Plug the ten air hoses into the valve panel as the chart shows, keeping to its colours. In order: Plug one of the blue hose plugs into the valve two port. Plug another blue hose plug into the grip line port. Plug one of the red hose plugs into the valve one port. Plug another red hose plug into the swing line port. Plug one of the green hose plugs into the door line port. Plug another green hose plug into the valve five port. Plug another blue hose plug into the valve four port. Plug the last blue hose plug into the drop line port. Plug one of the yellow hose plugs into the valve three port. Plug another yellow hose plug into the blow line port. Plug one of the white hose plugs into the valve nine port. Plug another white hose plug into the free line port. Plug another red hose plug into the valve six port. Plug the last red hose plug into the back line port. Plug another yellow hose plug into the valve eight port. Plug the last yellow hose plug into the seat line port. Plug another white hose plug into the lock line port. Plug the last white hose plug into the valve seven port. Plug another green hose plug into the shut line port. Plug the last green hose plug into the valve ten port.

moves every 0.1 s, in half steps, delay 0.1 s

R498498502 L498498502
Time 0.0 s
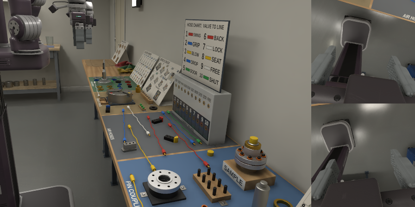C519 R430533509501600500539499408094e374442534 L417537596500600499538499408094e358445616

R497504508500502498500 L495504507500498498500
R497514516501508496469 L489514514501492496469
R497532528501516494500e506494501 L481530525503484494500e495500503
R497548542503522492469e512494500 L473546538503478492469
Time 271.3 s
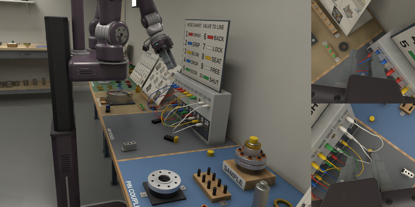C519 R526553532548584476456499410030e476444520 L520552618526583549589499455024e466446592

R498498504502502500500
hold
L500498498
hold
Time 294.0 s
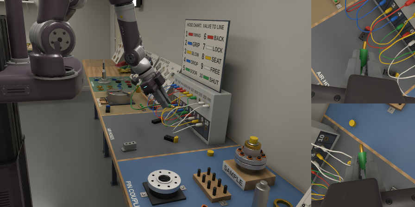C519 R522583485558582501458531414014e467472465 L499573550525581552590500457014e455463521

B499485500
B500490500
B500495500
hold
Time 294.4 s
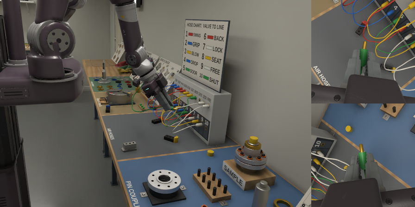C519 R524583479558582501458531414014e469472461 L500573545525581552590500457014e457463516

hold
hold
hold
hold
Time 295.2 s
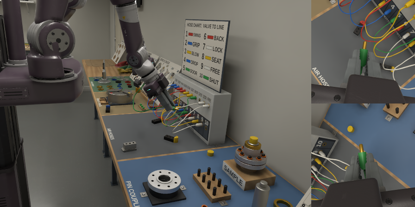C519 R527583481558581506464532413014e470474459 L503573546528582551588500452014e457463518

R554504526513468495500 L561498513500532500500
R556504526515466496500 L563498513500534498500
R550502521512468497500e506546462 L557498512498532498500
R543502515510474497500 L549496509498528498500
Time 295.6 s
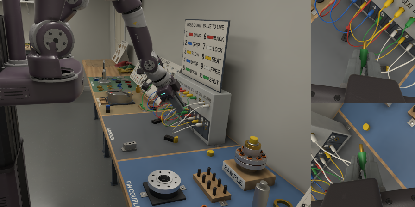C519 R539585486557578526485541410014e472483451 L516573549538582543575501433014e460466522

R541502514510476497500 L547496509500526500500
R548502521512470499500 L555496512500530500500
R554506526514466501500 L563498513500534500500
R555506528514464501500 L567498513500536498500
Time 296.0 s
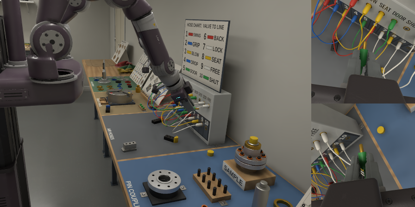C519 R549586490551575542504547412014e486485450 L528573551546582534559500419014e462469527

R554506526514466501500 L563498513498536498500
R545512527514470501500 L555498512498532500500
R535524532512474501500 L545502509500526500500
R522540541508482501500 L532508505500516498500
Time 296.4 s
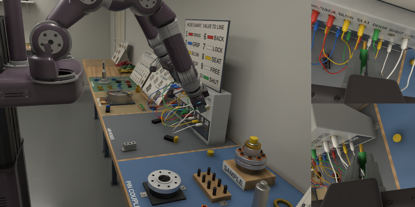C519 R560589496537571559522555420014e499493449 L541574554552582522538500407014e466473532

R511554545 L520514504500508498500
R501562550502498498500 L508520503
R496568554 L502522502
R494570556 L500522500
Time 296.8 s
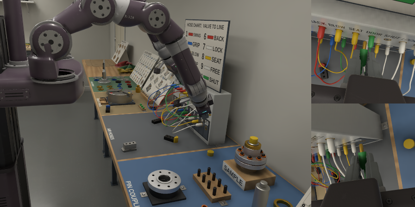C519 R562601505533570563527557423014e503508455 L545578555554582519533500405014e469478534

R496570554 L502522500
R495566550 L502520500
R495558546 L502518502
R496544534 L500514500500502500500
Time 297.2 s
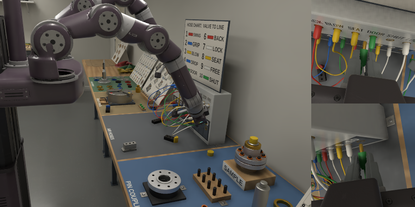C519 R562616517533570563527557423014e502523462 L546583555554582519533500405014e470482534

R497528524 L498508500
R497510512
hold
hold
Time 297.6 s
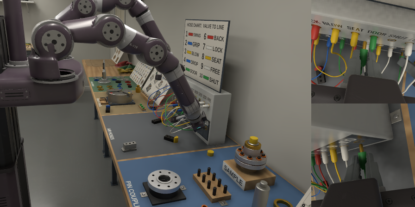C519 R562622521533570564527557423014e502528464 L547584555554582518532500405014e470483534

hold
R498498500
R500498502
R504498504
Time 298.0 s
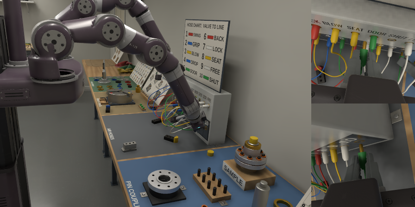C519 R562621521533570564527557423014e502529464 L547584555554582518532500405014e470483534

R506496505
R508496503
R510496501
R510496503
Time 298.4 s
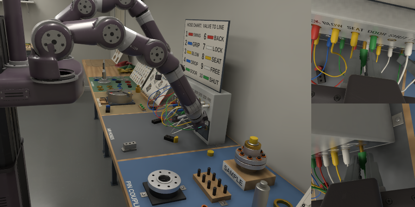C519 R564621522533570564527557423014e502530464 L547584555554582518532500405014e470483534

R512496503 L496500500
R514496503
R516496504
R514496503
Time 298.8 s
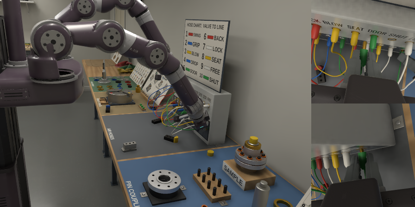C519 R565621522532570564527557423014e503531464 L546584555554582518532500405014e470483534

R516496504
R517494506
R519494506
R521494506
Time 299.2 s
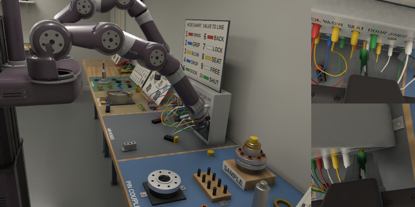C519 R566621522532571563527557423014e503532464 L546584555554582518532500405014e471484535

R521494506
R520494504
R521492506
R525492507
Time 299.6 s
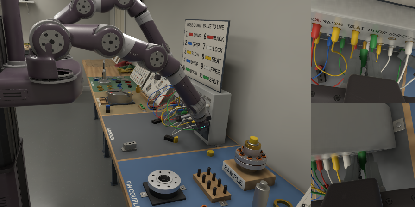C519 R567621523531571563527557423014e504534464 L546584555554582519532500405014e471484535

R527492507503504494500
R529492507
R531492507
R533492508
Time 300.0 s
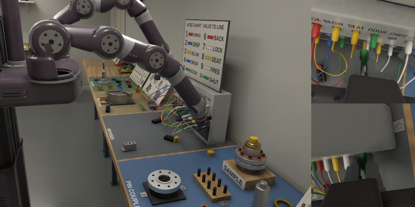C519 R567621523530571564527558423014e504535464 L545584555554582519532500405014e471484535

R502502500500500500500
R502502500
hold
hold
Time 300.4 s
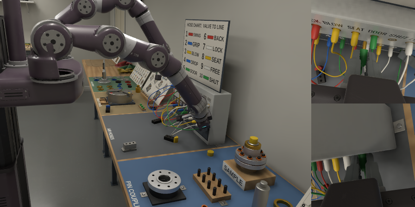C519 R567621523530571564527558423014e504533464 L546585555554582518532500405014e471484535

hold
hold
R500502498
R496502498
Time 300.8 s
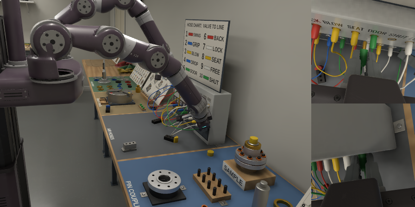C519 R567621523530571564527558423014e504534464 L546584555554582518532500405014e471484534

hold
hold
hold
R496498498500500500500
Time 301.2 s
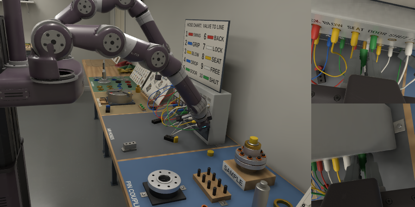C519 R567621523530571564527558423014e504533464 L546584555554582518532500405014e471483534

hold
hold
hold
R496498498500500500516
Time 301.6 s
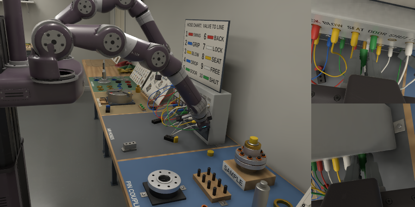C519 R567621523530571564527558423014e504533464 L547584555554582518532500405014e470483534

hold
hold
hold
R496494498
R495490491
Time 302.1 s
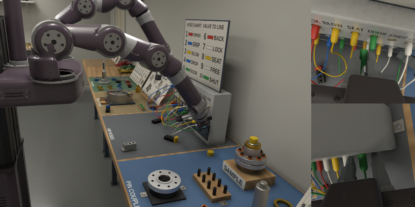C519 R567622523530571564527558423030e504532464 L547584555554582518532500405014e470483534

R494480483
R493462469
R493444457 L499500494
R490426445 L502502482
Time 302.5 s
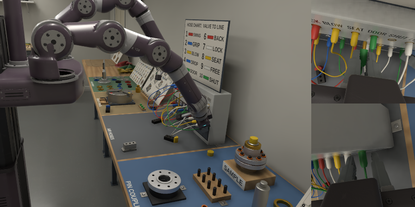C519 R567616518531570564527558423030e505522461 L547584555554582518532500405014e471483534

R489416436 L510506467
R489412432 L522512446
R489412432500500500500 L529522439
R493412437500502498500 L530530447
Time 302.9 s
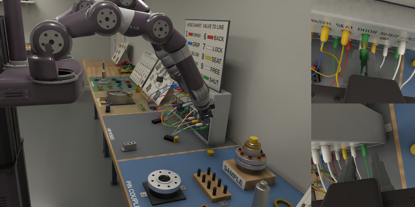C519 R565599505531570564527558423030e505502453 L550587547554582518532500405014e475486528

R498414445503506492500 L524534464
R505416458506512485500 L514528483
R508420467506516479500 L506518497
R511426471507518477500 L502508502
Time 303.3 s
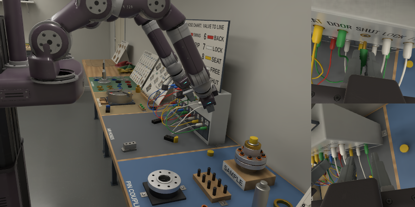C519 R566581494541565564527558423030e499487446 L555594540554582519532500405014e478493526

R511436477509516477500
R508452483506512483500
R505470490503508490500
R502484496502504496500
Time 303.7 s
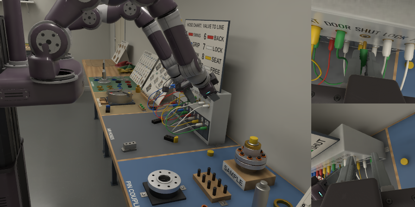C519 R568569490557555561527558423030e494482444 L555594540554582518532500405014e478494526

L496498502
hold
hold
hold
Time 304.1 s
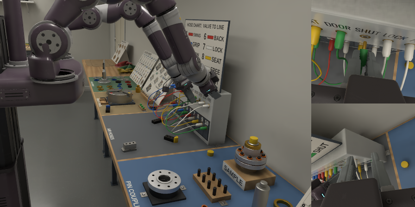C519 R568568489558554561527558423030e494481444 L555594541554582518532500405014e478493526

hold
hold
R496498502
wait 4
L498498504500502498500
L501498506500502496500
L503500506
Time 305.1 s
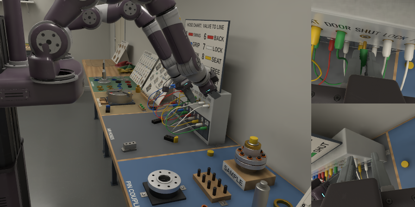C519 R568568490558554561527558423030e494481444 L555594541555582518531500405014e478494526

L508498505
L508498503
L508498503
L508498503
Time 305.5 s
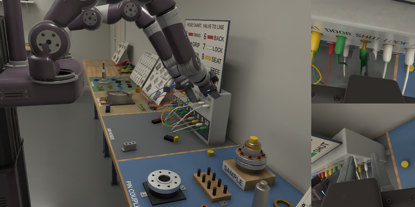C519 R568568490558554561527558423030e494481444 L558594542556581518531500405014e479495527

L508496505
L512496505
L515496506
L517496508
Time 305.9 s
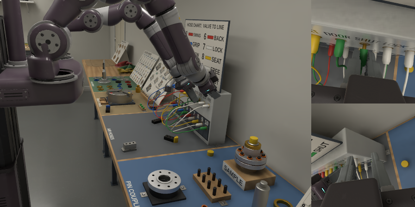C519 R568568489558554561527558423030e494481444 L559594542555581518531500405014e479497527

L515494506
L515494508
L519494508
L521494508
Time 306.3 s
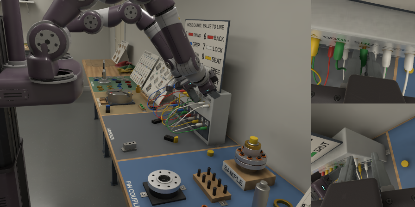C519 R568568489558554561527558423030e494482444 L559594543554582518531500405014e479497527

L523494509
L525494511
L521494508
L521494508
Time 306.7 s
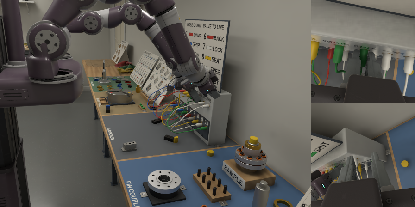C519 R568568489558554561527558423030e494482444 L561594543554582517531500405014e480498528

L525494511
L527492511
L531492511
L533492512
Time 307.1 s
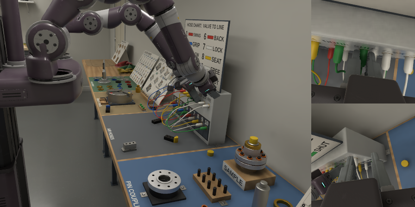C519 R567568489558554561527558423030e494482444 L561594543553583517531500405014e480499528

L533492514
L535492514
L504502502500500500500
hold
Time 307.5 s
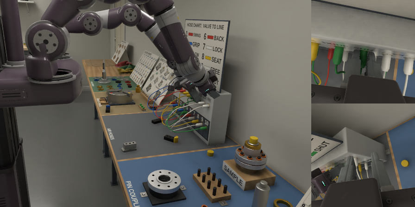C519 R567568489558554561527558423030e494482444 L561594543553583517531500405014e480499528

hold
hold
hold
hold
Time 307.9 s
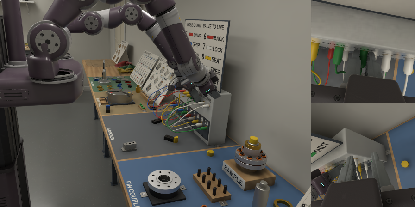C519 R568568490558554561527558423030e494482444 L561594543553583517531500405014e480499528

L500502500
L496504500
L494502499
hold
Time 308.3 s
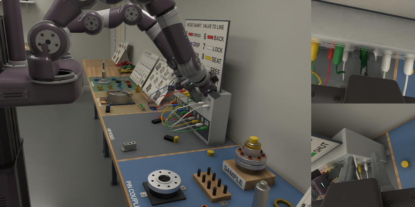C519 R568568490558554561527558423030e494482444 L561594543553583518531500405014e480498527

hold
L496498500
hold
hold
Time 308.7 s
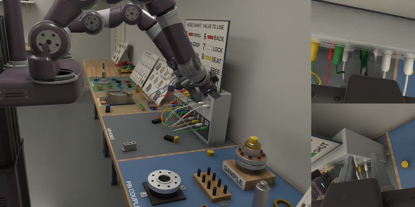C519 R568568490558554561527558423030e494481444 L561594543553583517531500405014e480498527

L496498500500500498500
L496498500500500498516
hold
hold
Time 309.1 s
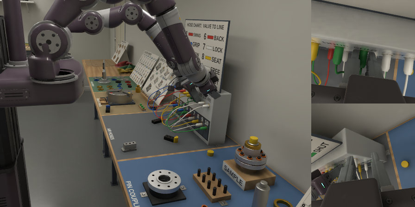C519 R568568489558554561527558423030e494481444 L561594543553583518531500405030e480498527

hold
hold
L490488499500500502500
L484476496
R492498499 L471458493
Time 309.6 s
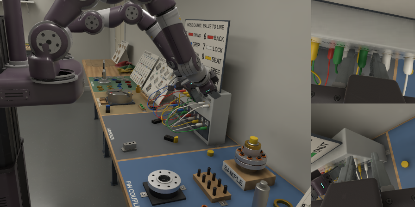C519 R568568490558554561527558423030e494481444 L561593543553583517531500405030e479495527

R484498496 L455442489
R467496490 L435444489500500502500
R451496485 L415458489498500504500
R440498479 L398474491497500506500
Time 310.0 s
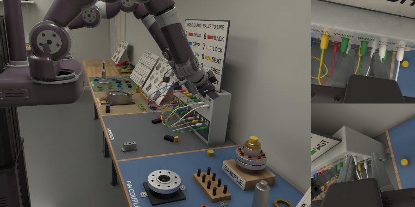C519 R564568488558554561527558423030e491479443 L551582541552584517531500405030e472480526

R434498479 L388488492497498508500
R440498481 L383496502497498508500
R453500485 L386494512497500508500
R471500491 L389490526497500508500
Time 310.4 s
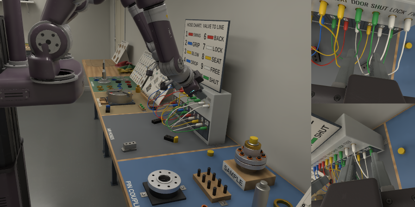C519 R552568484558554561527558423030e486475441 L530578541549586516531500405030e458472527

L393486539497498510500
R496498500 L397484545499498510500
L398484547499500510500
R500498500 L400482548497500508500
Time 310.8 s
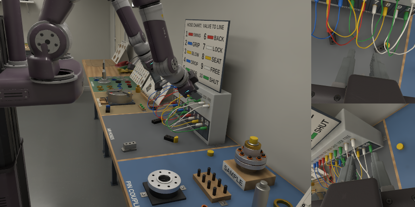C519 R549568483558554561527558423030e486475441 L509575549545588515532500405030e442465531

R502498502 L403482546497498508500
R515498506 L424484548497498508500
R537498512 L454486551499500508500
R560500521 L492490551499500508500
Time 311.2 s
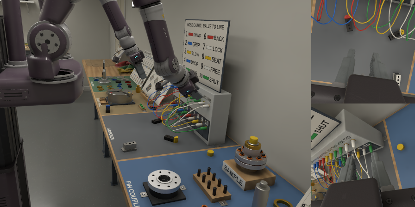C519 R552568484558554561527558423030e488476442 L492570560541590513532499405030e433461535

R576500526 L523490551499498508500
R568498523 L532494542
R549498515 L525496531
R523494507 L510494515500500500500
